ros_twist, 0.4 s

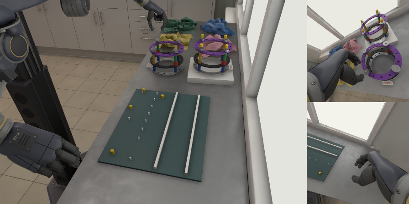R 380 -451 231, 3 34 -94, 100 -9 0, 32, tips 15 23 125, 24 70 126, 7 70 125, -10 40 66, -21 39 60. L 387 425 205, 0 0 -100, -92 -39 0, 36, tips 15 -21 124, 24 -72 125, 7 -73 125, -10 -40 66, -22 -39 60. Base. Camera 675 -721 641, -22 76 -62, 97 24 -4

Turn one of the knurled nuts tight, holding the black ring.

right_twist: {linear: {x: 0.000, y: 0.000, z: 0.000}, angular: {x: 0.00, y: 0.00, z: 0.00}}
right_gripper: {position: 0.032}
right_thumb: {thumb_x: 0.000, thumb_y: 0.000, thumb_z: 0.000}
right_index: {index_x: 0.000, index_y: 0.000, index_z: 0.000}
right_middle: {middle_x: 0.000, middle_y: 0.000, middle_z: 0.000}
right_ring: {ring_x: 0.000, ring_y: 0.000, ring_z: 0.000}
right_little: {little_x: 0.000, little_y: 0.000, little_z: 0.000}
left_twist: {linear: {x: 0.000, y: -0.001, z: 0.032}, angular: {x: 0.00, y: 0.00, z: 0.00}}
left_gripper: {position: 0.036}
left_thumb: {thumb_x: 0.000, thumb_y: 0.000, thumb_z: 0.000}
left_index: {index_x: 0.000, index_y: 0.000, index_z: 0.000}
left_middle: {middle_x: 0.000, middle_y: 0.000, middle_z: 0.000}
left_ring: {ring_x: 0.000, ring_y: 0.000, ring_z: 0.000}
left_little: {little_x: 0.000, little_y: 0.000, little_z: 0.000}
cmd_vel: {linear: {x: 0.000, y: 0.000}, angular: {z: 0.000}}
